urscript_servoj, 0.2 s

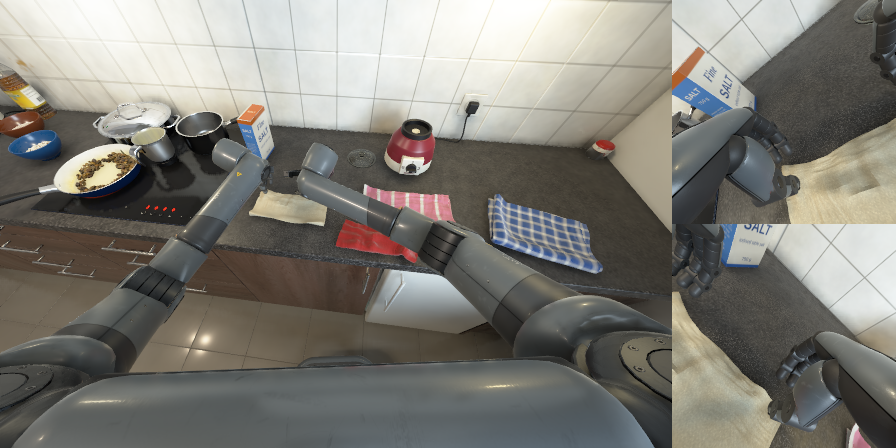R joints 51 11 -56 68 19 -70 61, 666 38 939, -6 0 -100, 100 0 -6, 28, tips 17 25 123, 26 69 124, 6 69 124, -15 70 121. L joints 32 27 -26 79 24 -65 25, 691 220 941, -4 0 -100, -100 7 4, 26, tips 17 -26 123, 25 -68 124, 6 -69 125, -15 -69 121. Torso joints 766. Base. Head -2 55. Camera 123 -2 1510, 57 -2 -82, -3 -100 0
servoj([0.8858, 0.1967, -0.9738, 1.1782, 0.3259, -1.2202, 1.0707]) # right
rq_move(180) # right
set_thumb([0.017, 0.025, 0.123]) # right
set_index([0.026, 0.069, 0.124]) # right
set_middle([0.006, 0.069, 0.124]) # right
set_ring([-0.015, 0.070, 0.121]) # right
servoj([0.5636, 0.4733, -0.4498, 1.3781, 0.4166, -1.1406, 0.4333]) # left
rq_move(185) # left
set_thumb([0.017, -0.026, 0.123]) # left
set_index([0.025, -0.068, 0.124]) # left
set_middle([0.006, -0.069, 0.125]) # left
set_ring([-0.015, -0.069, 0.121]) # left
set_torso([0.766])
set_base([0.000, 0.000, 0.0000])
set_head([-0.0334, 0.9612])

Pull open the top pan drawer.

servoj([0.9043, 0.2096, -0.9462, 1.2242, 0.3351, -1.2707, 1.0565]) # right
rq_move(155) # right
set_thumb([0.017, 0.018, 0.123]) # right
set_index([0.027, 0.075, 0.124]) # right
set_middle([0.006, 0.076, 0.124]) # right
set_ring([-0.016, 0.077, 0.121]) # right
servoj([0.5786, 0.4866, -0.4318, 1.4248, 0.4272, -1.1925, 0.4356]) # left
rq_move(160) # left
set_thumb([0.017, -0.019, 0.123]) # left
set_index([0.026, -0.075, 0.124]) # left
set_middle([0.006, -0.075, 0.125]) # left
set_ring([-0.016, -0.076, 0.121]) # left
set_base([0.000, 0.000, -0.0004])
